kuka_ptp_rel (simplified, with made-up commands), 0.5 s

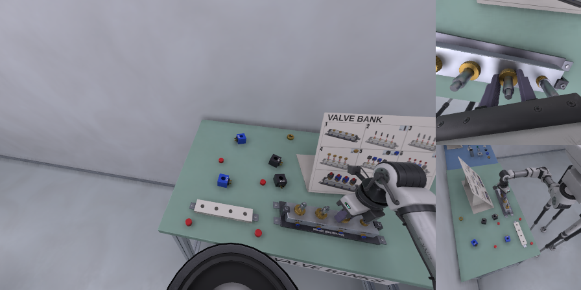R joints 105 77 -84 115 -99 100 164, 540 -332 61, 0 0 -100, 42 -91 0, 30. Torso joints 671. Base. Camera 249 16 613, 68 13 -72, 19 -98 0

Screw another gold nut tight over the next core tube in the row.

PTP_REL {A1 -0.22, A2 0.16, A3 -0.07, A4 -0.07, A5 0.03, A6 0.20, A7 0.28}
GRIP(45.3)
